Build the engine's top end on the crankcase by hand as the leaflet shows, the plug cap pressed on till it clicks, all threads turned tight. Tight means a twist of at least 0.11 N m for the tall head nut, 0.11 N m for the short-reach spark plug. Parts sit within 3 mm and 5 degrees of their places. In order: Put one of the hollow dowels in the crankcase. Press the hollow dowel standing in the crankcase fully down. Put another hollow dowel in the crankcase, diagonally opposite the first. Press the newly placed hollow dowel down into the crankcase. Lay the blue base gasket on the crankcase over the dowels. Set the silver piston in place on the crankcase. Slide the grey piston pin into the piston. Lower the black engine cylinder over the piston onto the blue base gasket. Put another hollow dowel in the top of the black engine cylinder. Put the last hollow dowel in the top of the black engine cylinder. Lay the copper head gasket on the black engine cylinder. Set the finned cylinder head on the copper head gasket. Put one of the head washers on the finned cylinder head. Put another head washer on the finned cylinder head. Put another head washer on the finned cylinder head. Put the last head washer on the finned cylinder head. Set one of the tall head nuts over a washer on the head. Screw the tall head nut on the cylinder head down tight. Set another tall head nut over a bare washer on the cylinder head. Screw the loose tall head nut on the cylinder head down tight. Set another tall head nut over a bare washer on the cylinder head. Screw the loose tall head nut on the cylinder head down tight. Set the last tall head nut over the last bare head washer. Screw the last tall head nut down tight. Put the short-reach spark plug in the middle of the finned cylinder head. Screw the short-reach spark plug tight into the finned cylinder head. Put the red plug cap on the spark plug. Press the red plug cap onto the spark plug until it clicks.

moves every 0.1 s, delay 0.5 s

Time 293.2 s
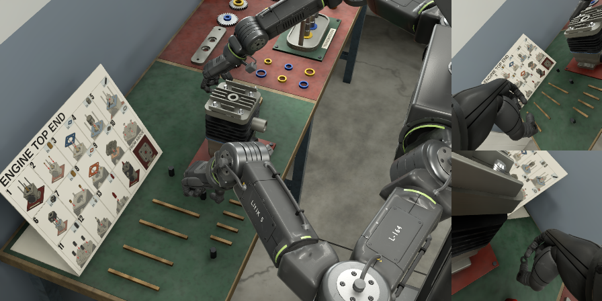C547 R498756544503600500400503494004t514526590i516548592m506537555r491534549l482534545e588682567 L495718423500600500579500439011t514477591i514444592m505464562r492466555l482467550e548675342

R494494473
R497502486
R500503494
R501501498499500500500
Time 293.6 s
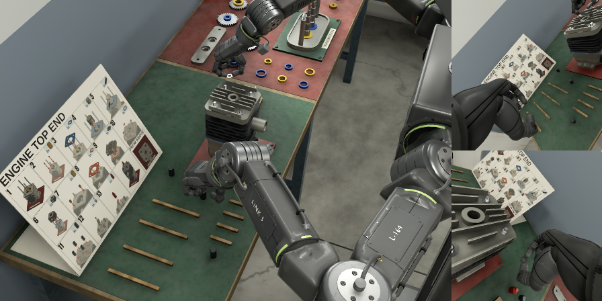C547 R506734535507600500400507500004t514526590i516548592m506537555r491534549l482534545e592671569 L495718423500600500579500439011t514477591i514444592m505464562r492466555l482467550e548675342

R502500500
hold
hold
Rt502504499i501495497m500500499r500501499l500501499
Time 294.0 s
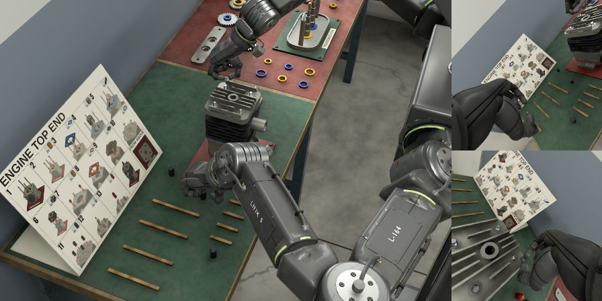C547 R504728525510600500401510503004t514526590i516548592m506537555r491534549l482534545e586667564 L495718423500600500579500439011t514477591i514444592m505464562r492466555l482467550e548675342

hold
hold
hold
Rt500505498i500496498
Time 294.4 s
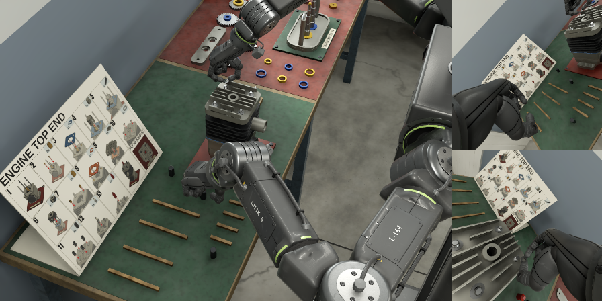C547 R504729524510599499401510503004t514526590i516548592m506537555r491534549l482534545e586667564 L495718423500600500579500439011t514477591i514444592m505464562r492466555l482467550e548675342

R501500499
R501500497
R500501495
R500501493
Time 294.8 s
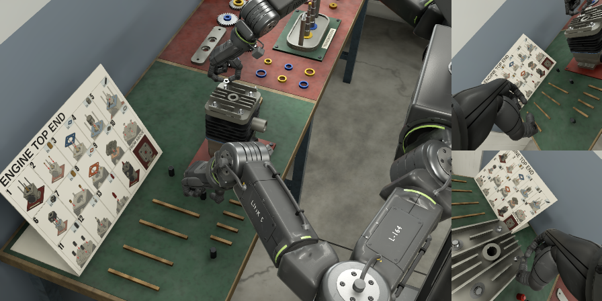C547 R504729524510599499401510503005t516525591i516548592m506537554r491535548l482535544e586667564 L495718423500600500579500439011t514477591i514444592m505464562r492466555l482467550e548675342

R500502494
R501502496
R501503498
R501504499
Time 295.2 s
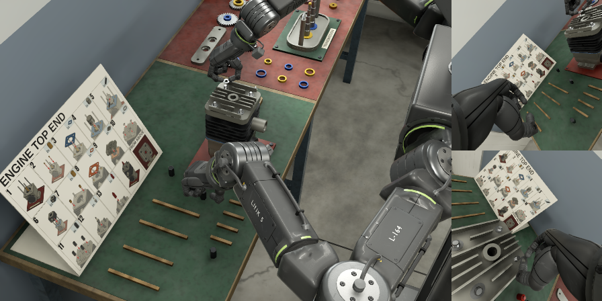C547 R504729524510599499401510503005t515525591i515548592m506537554r491535548l482535544e585667564 L495718423500600500579500439011t514477591i514444592m505464562r492466555l482467550e548675342

R501504500
R502504500
R502504501
hold
